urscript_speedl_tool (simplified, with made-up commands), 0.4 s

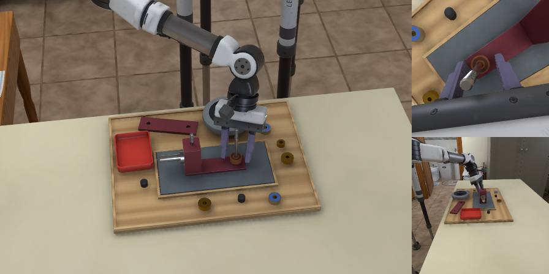R 57 1174 1056, -10 92 -38, -97 0 25, 46. Base. Camera 1227, -1 73 69, 100 1 0

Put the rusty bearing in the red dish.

speedl(in_tool([-0.002, 0.000, 0.007, 0.00, 0.00, 0.00]), a=5)
rq_move(241)
set_base([0.000, 0.000, 0.000])
